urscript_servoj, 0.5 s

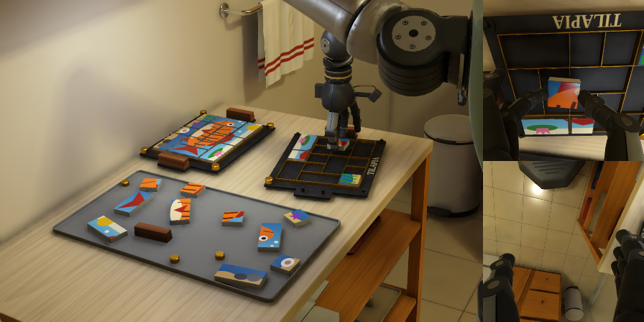R joints 129 0 -109 107 -59 32 109, 405 72 1056, 0 0 -100, 0 100 0, 126, tips 0 -75 145, 23 74 147, 0 74 147, -23 74 147. L joints -50 124 26 108 -56 11 124, 475 409 906, 1 0 -100, -98 17 -1, 36, tips 0 27 145, 23 -78 144, 0 -26 146, -23 -77 145. Torso joints 737. Base. Camera -1057 202 1632, 86 25 -45, 25 -97 -6
servoj([2.2522, -0.0058, -1.9081, 1.8711, -1.0365, 0.5512, 1.9106]) # right
rq_move(0) # right
set_thumb([0.000, -0.075, 0.145]) # right
set_index([0.023, 0.074, 0.147]) # right
set_middle([0.000, 0.074, 0.147]) # right
set_ring([-0.023, 0.074, 0.147]) # right
servoj([-0.8728, 2.1728, 0.4552, 1.8931, -0.9718, 0.1945, 2.1679]) # left
rq_move(182) # left
set_thumb([0.000, 0.027, 0.145]) # left
set_index([0.023, -0.078, 0.144]) # left
set_middle([0.000, -0.026, 0.146]) # left
set_ring([-0.023, -0.077, 0.145]) # left
set_torso([0.737])
set_base([0.000, 0.000, 0.0000])

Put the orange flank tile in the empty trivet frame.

servoj([-0.9346, 2.2070, 0.4885, 1.8505, -0.9475, 0.1989, 2.2775]) # left
rq_move(212) # left
set_thumb([0.000, 0.019, 0.143]) # left
set_index([0.023, -0.078, 0.145]) # left
set_middle([0.000, -0.013, 0.143]) # left
